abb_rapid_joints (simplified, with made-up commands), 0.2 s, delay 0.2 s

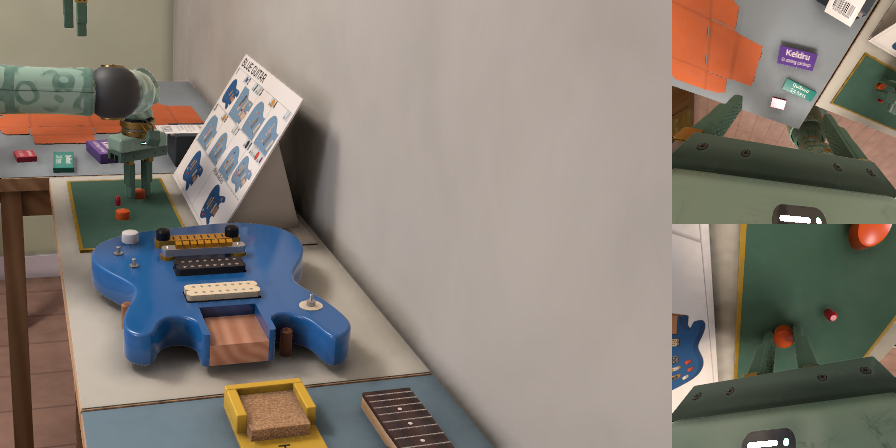R joints 102 15 -101 86 -119 94 116, 525 -39 14, 1 0 -100, -95 -30 -1, 26. L joints 146 53 -112 94 162 -128 85, 490 320 292, 0 0 -100, 0 -100 0, 110. Torso joints 238. Base. Camera -8 -1820 627, 46 82 -34, 88 -47 7
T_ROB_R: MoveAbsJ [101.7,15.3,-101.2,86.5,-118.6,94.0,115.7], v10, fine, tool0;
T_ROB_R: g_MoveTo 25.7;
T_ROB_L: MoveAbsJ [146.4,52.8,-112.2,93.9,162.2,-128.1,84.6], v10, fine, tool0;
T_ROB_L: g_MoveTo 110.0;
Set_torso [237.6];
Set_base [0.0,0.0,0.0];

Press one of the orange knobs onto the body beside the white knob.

T_ROB_R: MoveAbsJ [103.1,15.8,-100.8,87.2,-117.9,95.2,115.3], v30, fine, tool0;
T_ROB_R: g_MoveTo 17.2;
T_ROB_L: MoveAbsJ [146.4,52.9,-112.2,94.0,162.3,-128.1,84.7], v10, fine, tool0;
Set_base [0.0,-0.1,0.0];
